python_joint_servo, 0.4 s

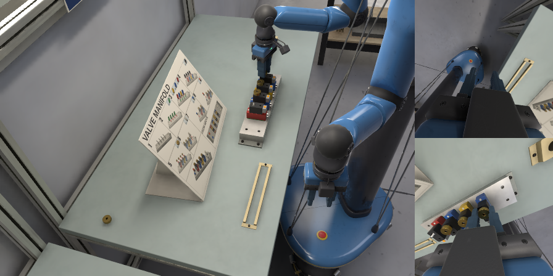R joints -5 -23 128 0 -106 48, 289 -198 113, 0 0 -100, -69 -73 0, 24. L joints 41 -11 125 0 -113 34, 284 393 140, 0 0 -100, 97 -26 0, 36. Torso joints 831. Base. Camera 564 875 953, -2 -68 -73, -99 12 -9
right.servo_j([-0.083, -0.394, 2.241, 0.003, -1.849, 0.843])
right.gripper.move(0.024)
left.servo_j([0.715, -0.198, 2.175, -0.001, -1.979, 0.597])
left.gripper.move(0.036)
torso.move(0.831)
base.move(0.000, 0.000, 0.000)

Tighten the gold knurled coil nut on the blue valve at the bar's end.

right.servo_j([-0.077, -0.397, 2.241, 0.005, -1.843, 1.791])
right.gripper.move(0.000)
left.servo_j([0.713, -0.199, 2.176, -0.001, -1.980, 0.599])
